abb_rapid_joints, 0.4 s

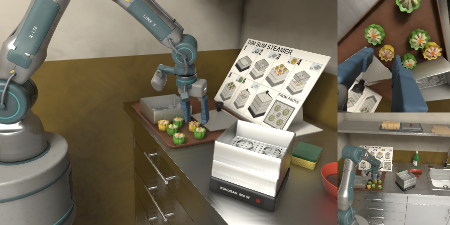R joints 17 24 109 20 41 -70, 564 -108 48, 20 17 -97, -62 78 1, 47. Torso joints 141. Camera 84 -932 446, 41 83 -37, 90 -43 2
MoveAbsJ [17.2,23.8,108.6,19.7,40.8,-70.0], vmax, fine, tool0;
g_MoveTo 47.0;
Set_torso [141.3];

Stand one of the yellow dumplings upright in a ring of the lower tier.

MoveAbsJ [17.1,25.5,110.0,20.9,37.5,-71.8], vmax, fine, tool0;
